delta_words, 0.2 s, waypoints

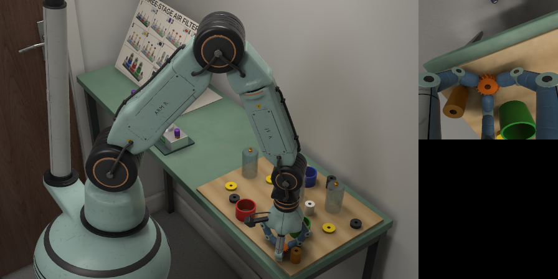R 171 1131 1081, -1 100 0, 27 0 96, 29, tips 0 -23 132, 19 10 132, -20 11 132. Base. Camera 1991, -1 59 81, 100 1 0

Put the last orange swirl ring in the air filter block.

R up 10 close 15t500503499i493497497m506497497 B500500500
